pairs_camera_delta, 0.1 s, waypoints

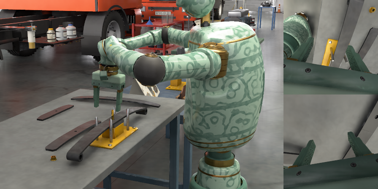R -116 -30 2132, -1 95 32, -22 -31 92, 76. L -125 41 1537, -7 96 28, -93 -17 34, 76. Base. Camera 619, 0 -97 -25

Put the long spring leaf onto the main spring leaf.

R: position x=-11 y=-6 z=+64 rotation rx=-1.1 ry=+12.6 rz=+3.2 | L: position x=+15 y=-6 z=-38 rotation rx=-0.8 ry=+0.7 rz=-2.7 | base forward=+0 left=+0 turn_left=+0.0
